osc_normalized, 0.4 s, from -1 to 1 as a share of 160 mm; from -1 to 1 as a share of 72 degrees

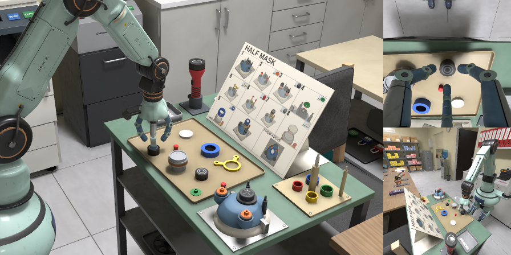R 424 88 52, 1 0 -100, 49 87 0, 49, tips 0 -33 147, 28 16 146, -28 16 147. Base. Camera -190 -1086 896, 46 72 -52, 85 -52 3

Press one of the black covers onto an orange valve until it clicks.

[-0.005, 0.007, -0.136, 0.000, 0.000, 0.000, 0.32, 0.000, 0.000, 0.000, 0.000, 0.000, 0.000, 0.000, 0.000, 0.000, 0.000, 0.000, 0.000]
